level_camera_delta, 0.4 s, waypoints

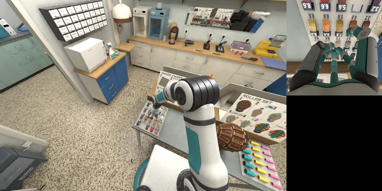R 107 807 446, 0 100 7, -22 -7 97, 9, tips 0 -13 147, 58 -19 147, 8 10 147, -7 10 147, -12 -4 147. Base. Head 25 50. Camera 903, 0 77 64, 100 0 0

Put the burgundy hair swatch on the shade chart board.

R636446494514494499499t500501500i500500500m500500500r500500500l501500500 B500500500
